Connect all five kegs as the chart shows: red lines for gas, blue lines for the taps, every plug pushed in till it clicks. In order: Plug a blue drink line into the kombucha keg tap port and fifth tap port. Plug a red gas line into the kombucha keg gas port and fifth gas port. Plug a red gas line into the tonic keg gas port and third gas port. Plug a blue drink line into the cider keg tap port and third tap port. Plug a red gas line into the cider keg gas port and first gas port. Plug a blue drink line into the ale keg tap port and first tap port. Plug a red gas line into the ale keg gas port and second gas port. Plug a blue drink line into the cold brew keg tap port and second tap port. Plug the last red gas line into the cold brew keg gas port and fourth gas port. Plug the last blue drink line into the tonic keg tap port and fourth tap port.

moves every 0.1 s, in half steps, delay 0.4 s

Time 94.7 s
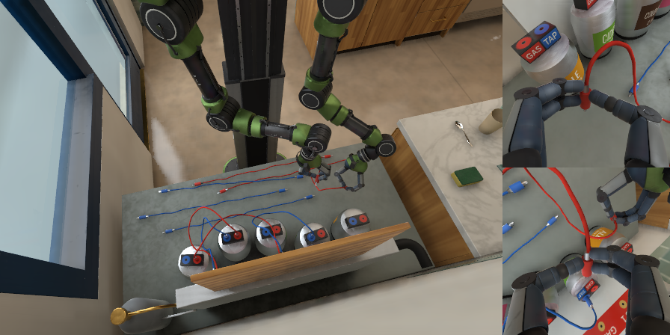C563 R563750360546587480586451486006t500489627i512512630m488513631e475697402 L589770360464555425420524555006t500512627i512489630m488487630e554701433

R506506354490460499500 L435442449477492530500
R503512378493470500500 L448452458481494525500
R504516408494484499500 L459464467486496519500
R503512450497494499500 L476478482491498511500
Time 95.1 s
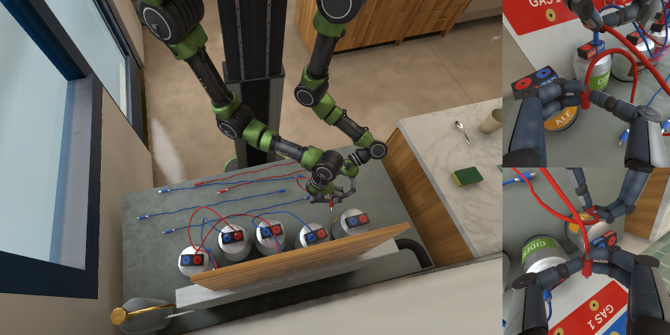C563 R569748333552585490585450513006t500489627i512512630m488513631e486690388 L575759348460533414412514546006t500512626i512489630m488487630e551701436

R501506480 L487488494
hold
L497498502
hold
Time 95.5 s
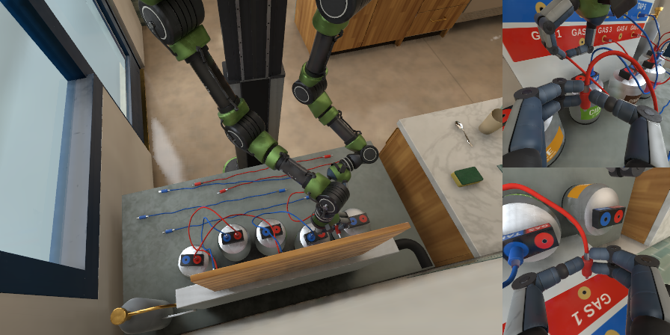C563 R571750312553585496582450529006t500489627i512512630m488513631e492681376 L567750341460518410409506542006t500512626i512489630m488487630e550700438

hold
hold
hold
hold
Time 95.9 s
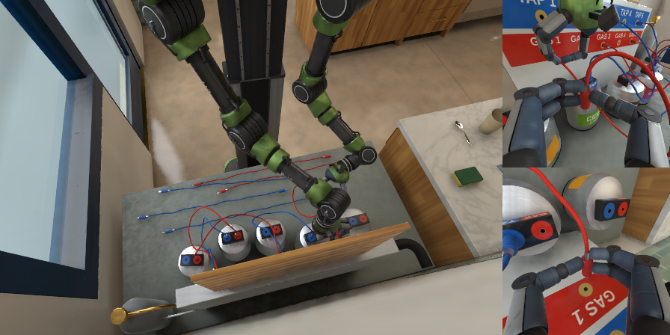C563 R571750311553585496582450530006t500489627i512512630m488513631e492681376 L566749340460516410409505542006t500512626i512489630m488487630e550700438

hold
hold
hold
hold
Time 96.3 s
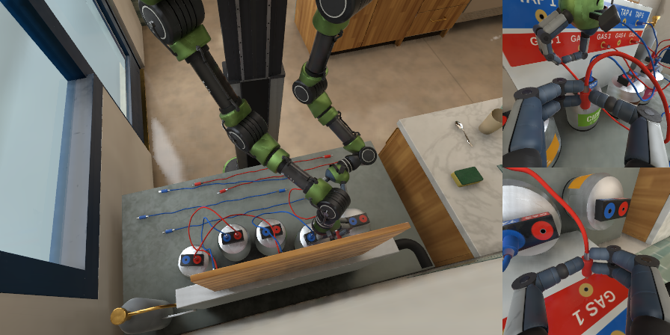C563 R571751310553585496582450529006t500489627i512512630m488513631e492681376 L566750340460516410409505542006t500512626i512489630m488487630e550700438

hold
hold
hold
hold
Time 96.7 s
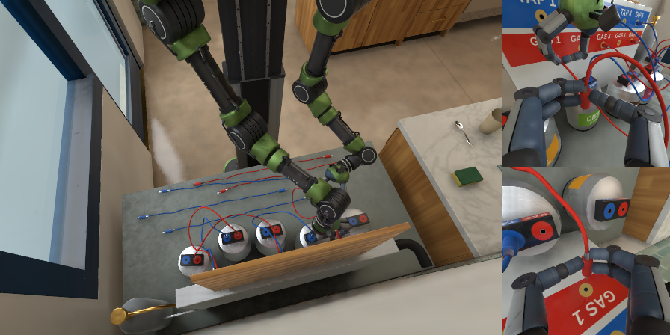C563 R571751311553585496582450529006t500489627i512512630m488513631e492681376 L566750340460516410409505542006t500512626i512489630m488487630e550700438

R499498488
R502496474502500499500
R504496463503500501500
R506496462
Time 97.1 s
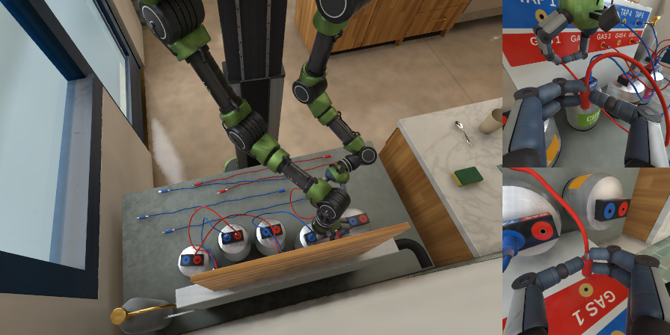C563 R571751311553585496582450529006t500489627i512512630m488513631e492681376 L566750340460516410409505542006t500512626i512489630m488487630e550700438

R505498468
R503496476
R501496487
hold
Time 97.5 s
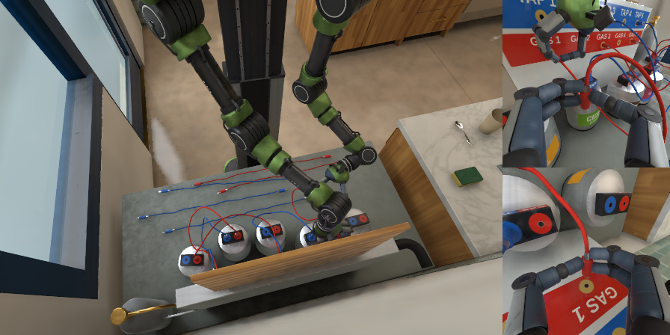C563 R572750306553585497582450529006t500489627i512512630m488513631e496676370 L566750340460516410409505542006t500512626i512489630m488487630e550700438

hold
hold
hold
R499498496
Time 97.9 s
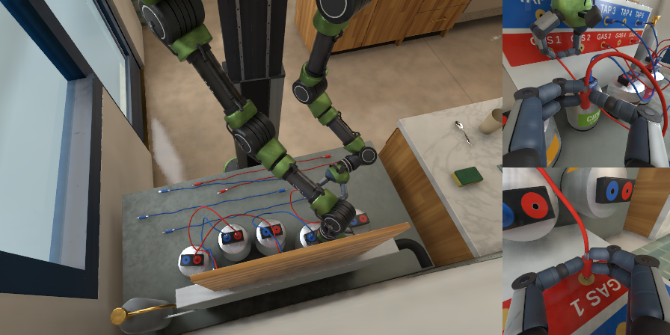C563 R573750302553585497582450529006t500489627i512512630m488513631e498672367 L566750340460516410409505542006t500512626i512489630m488487630e550700438

R501498490
R501498487
R500498486
R501498487
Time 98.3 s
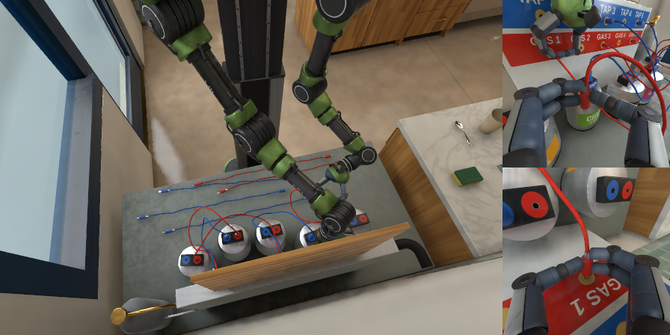C563 R573750302553585497582450529006t500489627i512512630m488513631e498672367 L566750340460516410409505542006t500512626i512489630m488487630e550700438

R500498486
R502498484
R502496484
R502496484
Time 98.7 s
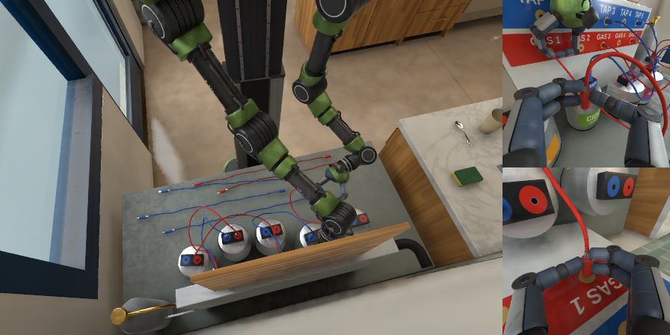C563 R573751300553585497582450529006t500489627i512512630m488513631e499669365 L566749340460516410409505542006t500512626i512489630m488487630e550700438

hold
hold
hold
hold
